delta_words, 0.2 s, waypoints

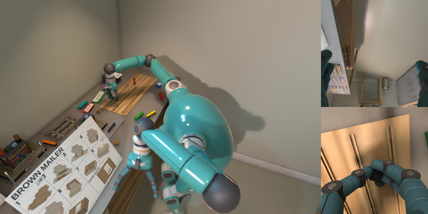R -290 806 1068, 0 100 0, -86 0 51, 1, tips 0 -10 145, 12 3 145, -12 13 147. L -47 659 334, -9 88 -47, 98 -1 -20, 126, tips 0 75 145, 12 -74 147, -12 -74 147. Base. Camera 866, 4 63 78, 100 -6 0

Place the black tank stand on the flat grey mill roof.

R left 17 up 35 near 41 cw 19 close 1t500501499i500501500m500498499 L right 0 tipaway 0 B500501500
